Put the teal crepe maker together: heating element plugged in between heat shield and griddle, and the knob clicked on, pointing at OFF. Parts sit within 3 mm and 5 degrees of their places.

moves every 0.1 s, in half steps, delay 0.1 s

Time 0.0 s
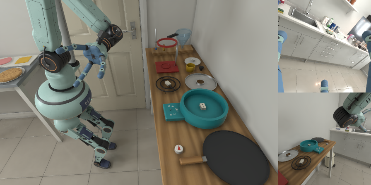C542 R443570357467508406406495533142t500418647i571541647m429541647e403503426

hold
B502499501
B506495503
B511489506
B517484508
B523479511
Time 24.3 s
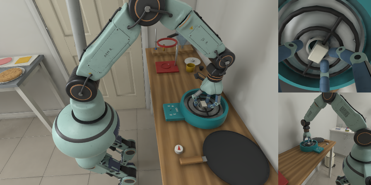C542 R571642380500600498600500505042t500448643i515509646m484509646e501528376

Rt500511503
hold
hold
hold
R500472502498500496500
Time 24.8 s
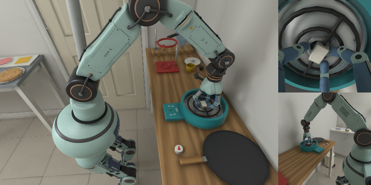C542 R570642380499600498600501505037t500459647i517510647m483510646e501528376

R496446497497500492500
R483440476495500489500
R472452451495498489500
R461470428495498489500
R451490414495498489500
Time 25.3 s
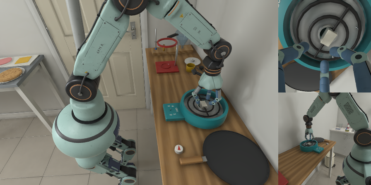C542 R566630373508600495600492506037t500459647i517510647m483510646e491519374

R448498408495498489500
R448500408493498489500
R448500408493498489500
R446500408493498489500
R448502410493498489500
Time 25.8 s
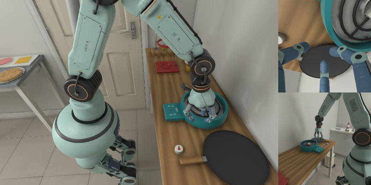C542 R553630348520597490598481509037t500459647i517510647m483510646e478511368

R448504410493498491500
R453508413495498495500
R455510419498498496500
R463512434
R474510453
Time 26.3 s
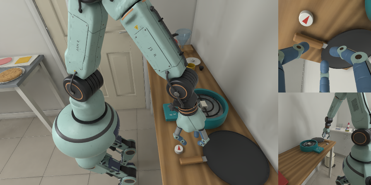C542 R540631324527595487596474511037t500459647i517510647m483510646e471508362

R487506475
hold
R500500500
hold
Rt500489500i511506499m489506500
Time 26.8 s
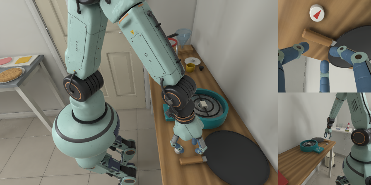C542 R537633319527595486596475512037t500459647i517510647m483510646e471509360

Rt500477501i511506500
Rt500482501m491505500
Rt500487501
Rt500490501
Rt500490500
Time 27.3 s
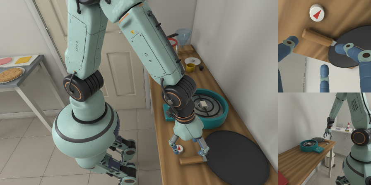C542 R537632319527595486596475512068t500436648i527516647m473516647e471509360

Rt500489499
Rt500489498
Rt500490498
Rt500491498
Rt500492498
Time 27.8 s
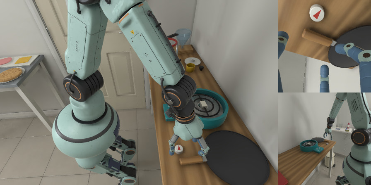C542 R537632319527595486596475512080t500419646i527516647m472516647e471509360

hold
hold
R506510497503500508500
R513520492508500517500
R521528489511500525500
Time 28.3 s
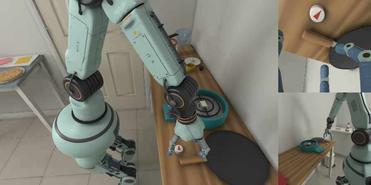C542 R538634319523597488597478511085t500412645i527516647m472516647e472509359

R523534487514500528500
R521540487512500529500
R519542490511500525500
R511546495508500515500
R504548498503500508500
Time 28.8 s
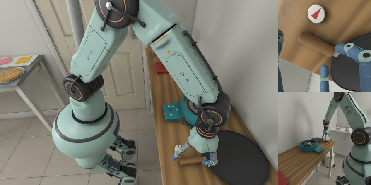C542 R543644317499600499599501510085t500412645i528516647m472516647e488520350

R500542500
R500532500
R500518500
hold
hold
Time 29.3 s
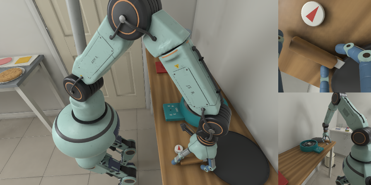C542 R543653316497600499599503510085t500412645i528516647m472516647e494526347

hold
Ri489494502m511494503
Ri487493501m512493502
Ri486492499m514492499
Ri483490496m517490495
Ri482490494m519490493
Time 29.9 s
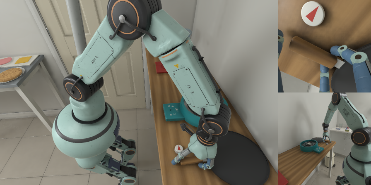C542 R543653316497600499599503510071t500412645i518510649m482510649e494526347

Rm519491493
Ri483495494m519495493
Ri483497494
Rm518498493
Ri482498493
hold
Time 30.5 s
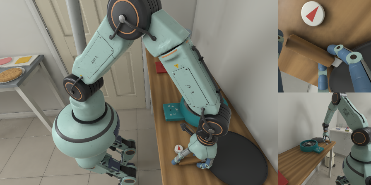C542 R543653316497600499599503510066t500412645i517505650m483505649e494526347

hold
R502504500499500508500
R504506499498500518500
R506508499497500527500
R506506501496500533500
R506506499496500535500
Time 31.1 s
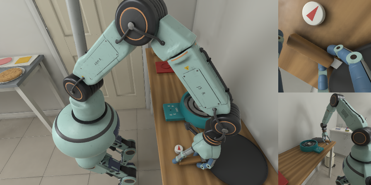C542 R544653316482598498598518510066t500412645i517505649m483505649e498530347

R504506499497500537500
R504506499495500537500
R506502499494500535500m511497495
R506498501496500535500
R506500501496500533500m507497496
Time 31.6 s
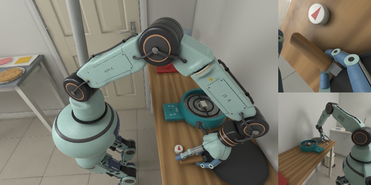C542 R544653316451587495586549509053t500412645i507504646m493504646e510544346

R506500501497500527500
R504498501498502518500
hold
R500500500498500502500
hold
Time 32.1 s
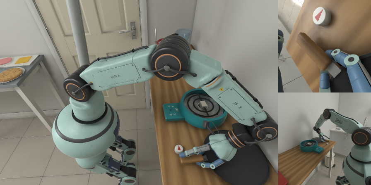C542 R544653317436577494576564508053t500412645i507505646m493505646e517557346

hold
Rt500508502
Rt500519505
Rt500520504
Rt500519502
Rt500517499
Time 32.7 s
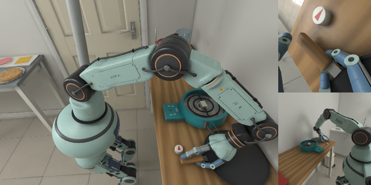C542 R544653317436577493576564508042t500429649i507505646m493505646e517557346

Rt500516497
hold
hold
hold
hold
R500490500501500494500
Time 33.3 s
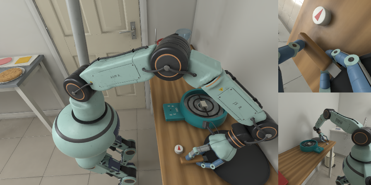C542 R544653317436577493576564508028t500451647i506505646m493505646e517557346

R498478500502500486500
R498460500500500486500t500501500
R498444500501500490500t500502501
R502430500501500492500t500504501i493494495
R504422499t500505502m508493495
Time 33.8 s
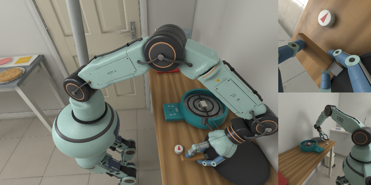C542 R544646317442581494581558508032t500450646i508509648m492508647e512548347

R502430500t500506502
R500446500t500506502
R500470500t500506501
hold
R502496500
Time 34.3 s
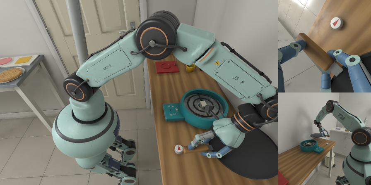C542 R544631316442582494581558508032t500452648i508509648m492509648e508541348

hold
R500496502501498494500
R498492502503492492500
R498490502504484487500
R499492504502474488500
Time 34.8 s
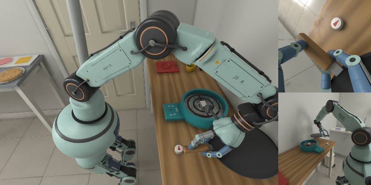C542 R544631317443582493581558511032t500452648i508509648m492509648e508540349

R499494508503468490500
R503494510501464492500
R507496509501464494500
R509498511501464496500
R512496513501464496500
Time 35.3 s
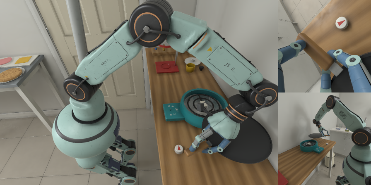C542 R545631318450584479576554535032t500452648i508509648m492509648e504534354

R512496517501464494500
R514496516503464492500
R518496518503464494500
R521498520501464494500
R523498523503464494500
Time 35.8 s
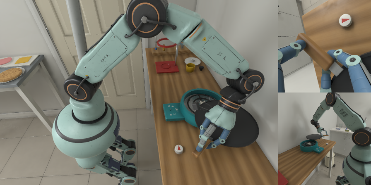C542 R548631321461584463560554559032t500452648i508509648m492509648e502530360

R523496525503464496500
R526496527503464496500
R526498529503466496500
R528496533503466496500
R529498537506464497500
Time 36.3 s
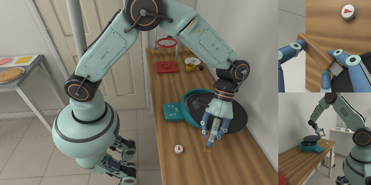C542 R555631328476584451537555575033t500452648i508509648m492509648e500528366

R529502539506464497500
R531504540504464498500
R532506542504464498500
R528508543506468497500
R523506535506474497500
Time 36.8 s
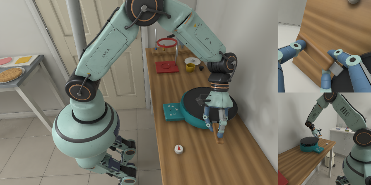C542 R565633338495583444510556582033t500452648i509509648m492509648e500527372

R517504526506480499500
R508502515
R501498506506498499500
R498496500508500499500
R498496500
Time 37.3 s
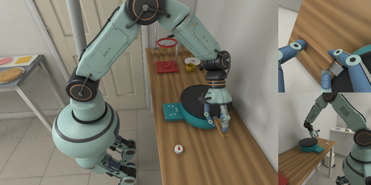C542 R569634344503583444498556583033t500452648i509509648m492509648e500527375

R498496500508500501500
hold
R500496502508500501500
hold
R500498500506500501500
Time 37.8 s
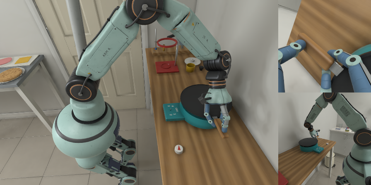C542 R569634344503584446498555584033t500452648i509509648m492509648e500527375

R498498500
hold
hold
R498496502
R496496502
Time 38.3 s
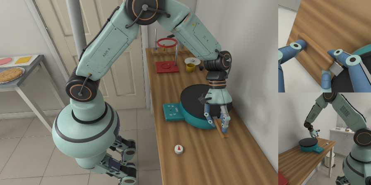C542 R569635344503584446497554584033t500452648i509509648m492509648e500527375

hold
hold
hold
R500500498508500501500
R501504496508500503500
R500504498
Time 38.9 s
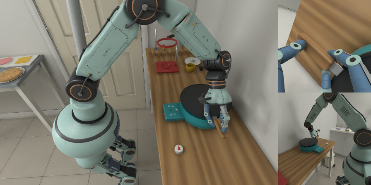C542 R568635344503584446497554584033t500452648i509509648m492509648e500527374

hold
R498506502
R498514500
R500516500
R500514500
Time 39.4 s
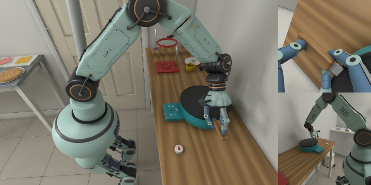C542 R568638343502584446497554584033t500452648i509509648m492509648e501528374

hold
hold
hold
Rt500487499i508504500m493504500
R498498502t500477499i511506499m489506499
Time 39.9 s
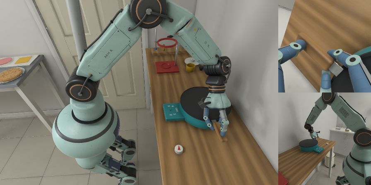C542 R568640343502585447497553585033t500452648i509509648m492509648e502529374

Rt500471495i511506498m489506498
R500504498498502500500t500481497i513507499m488507499
R500504498t500490499i508503500m492503500
R500500502500500500500t500497501i507503502m495502502
Rt500501501i503501503m498500503
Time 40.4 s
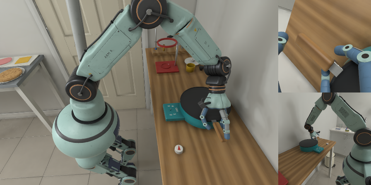C542 R568640343501585447497553585075t500421645i524516646m477516646e502529374

Rt500502501i498499503m502499503
Ri492497503m506497502
Ri487495500m510496500
R500502500i486495497m506498498
Ri492498496m500500498
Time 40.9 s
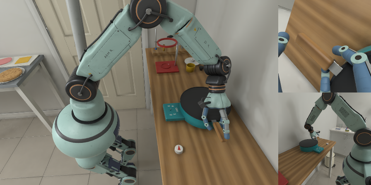C542 R568640343501585447497553585065t500422646i518513650m482513650e502529374

Rt500501500i504501497m496501498
Ri509502499m493502498
Ri511503500m491503498
R502502500i513505501m492503498
Ri511504501m499501500
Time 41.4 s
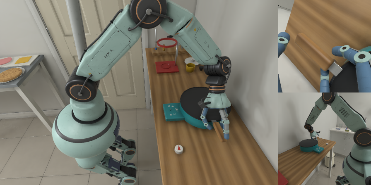C542 R568640343501585447497553585071t500423646i522513646m475514646e502529374

Ri504502501m503499501
Ri497501501m504499502
Ri489499500m503499501
R499486496502500500500t500521501i499500499m497501500
R501462492508500497500t500524500
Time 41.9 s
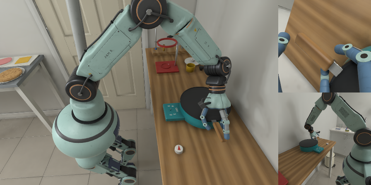C542 R568640343501585447497553585071t500424646i523515648m477514647e503529374

R490446487513500494500t500520499
R475438481519498492500t500513499
R451452476525500491500t500512500
R424478473529502488500t500512500
R412498475530504486500t500512500
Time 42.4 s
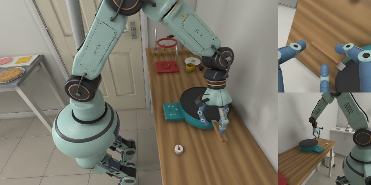C542 R561627339508592463500537593055t500455647i527516647m473515647e490518369

R412506477531504488500t500512500
R419508478531504488500t500509498i487492495m513493495
R427510481529504488500t500503500i500499500m500500499
R429516481523504491500t500501501i503502501m497502501
R429526483512504496500t500500501i506504502
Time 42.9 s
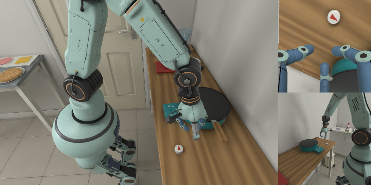C542 R539629333519597488507510599039t500469646i522513645m478513645e471508365

R433528484
R446524489500502502500
R465516492
hold
hold
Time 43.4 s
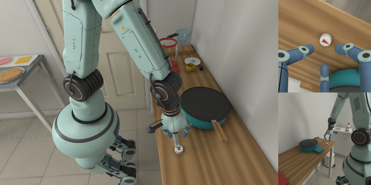C542 R525635330520598491509507599046t500469647i526515647m473515647e466506363

R500500500
hold
hold
R506514497505500507500
R511528495508502515500
R517538492511502521500
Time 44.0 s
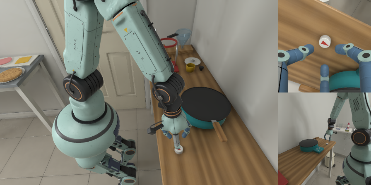C542 R526637330516599493509505599046t500469647i526515647m473515647e468507362

R517546492511502523500
R513550494508502517500
R508548497505500509500
R504540499502500504500
R500530500
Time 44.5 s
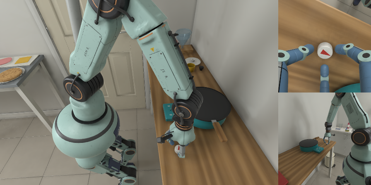C542 R529650328501600501510499600046t500469647i526515647m473515647e483516354

R500516500
hold
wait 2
Rt500505500i496497500m505497500
hold
Rt500505500i496497500m505497500
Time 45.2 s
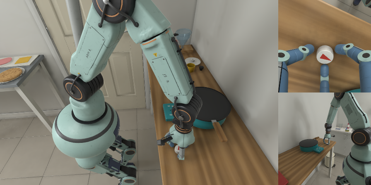C542 R529653328501600501510499599044t500470647i526515647m474515647e486518353

Rt500505500i496498500m505497500
Rt500505500i496498500m505497500
Rt500505500i496498500m505497500
Rt500501499i499499499m502499499
Rt500510496i487492494m514492493
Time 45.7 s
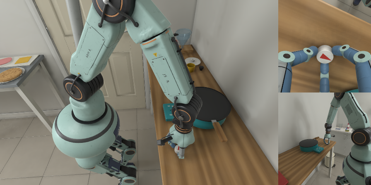C542 R529653328501600501510499599030t500478647i521512647m480511647e486518353

Rt500520490i475486485m525486484
Rt500526486i468482478m532482477
R500494500
R500472500m530483478
R500448502500502500500
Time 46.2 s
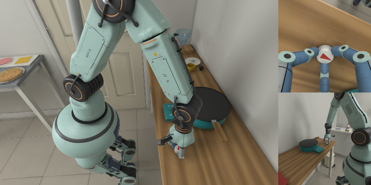C542 R529652328501600501510499599026t500480646i519511646m483510646e486518353

R500440512500512500500
R499444526500522502500
R501464538500530502500
R499486542500534500500
R498498545500538500500
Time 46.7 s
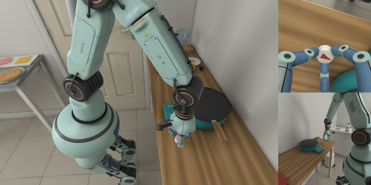C542 R529639334500600500525500597026t500480646i519511646m483510646e477511359

R500500544500538500500
R500500546500538500500
R500500546502536500500
R500500544502536500500
R498500545500538500500
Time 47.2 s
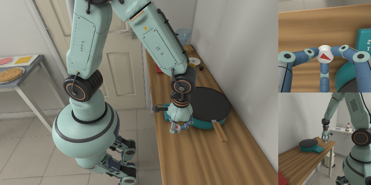C542 R528639346500600500557500582026t500480646i519511646m483510646e475510364

R498500545500538500500
R500500544502536500500
R500500544502536500500
R500500546500538500500
R500498546500538500500
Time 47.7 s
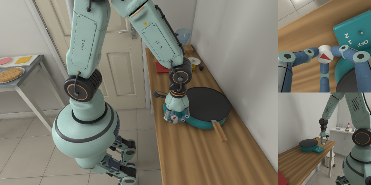C542 R528639358500600500582500557026t500480646i519511646m483510646e473509368

R500498544500538500500
R499500542502536500500
R500502544502536498500
R500500544500536498500
R499500542500534500500
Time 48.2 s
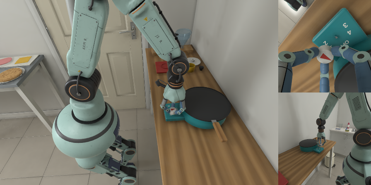C542 R528639371501600500597499525026t500480646i519511646m483510646e472508372

R498508533502526500500
R499514520502518500500
R499510510
Ri468482478m530484479
R500500500
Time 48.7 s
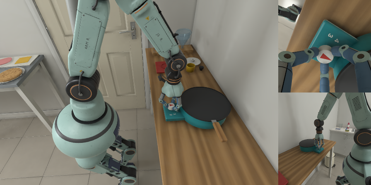C542 R527640378501600500600499504026t500480646i519511646m483510646e474509374

hold
hold
R500502500
R498506500
R498514500
R500518500
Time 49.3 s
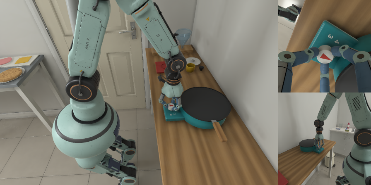C542 R527641378501600500600499505026t500480646i519511646m483510646e474509374

R500520500
R500518500
R500510500
hold
hold
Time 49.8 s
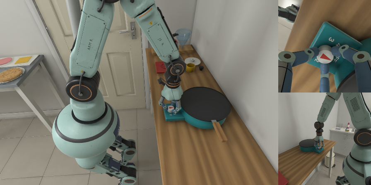C542 R527645378501600500600499505026t500480646i519511646m483510646e478511374

R500512500t500528483i464480471m535481473
R500522500t500534476i457476460m541477462
R500528498t500535475m542476459
R500536498t500535475i457475460
R502534498
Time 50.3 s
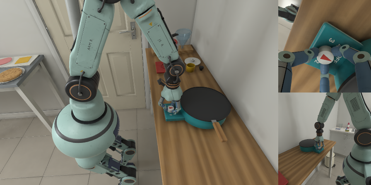C542 R527646378501600500600499505025t500481644i519511645m483510645e479511374

R502530498
R502516500
R500502500
R500500498
hold
